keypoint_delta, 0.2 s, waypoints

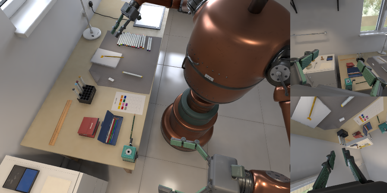R -183 724 879, -61 54 -58, 70 3 -72, 30. L 58 512 80, -95 18 27, 32 32 89, 138. Camera 1027, 0 87 50, 100 0 0

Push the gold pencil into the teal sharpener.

R505531498502522535489517525 L500500500
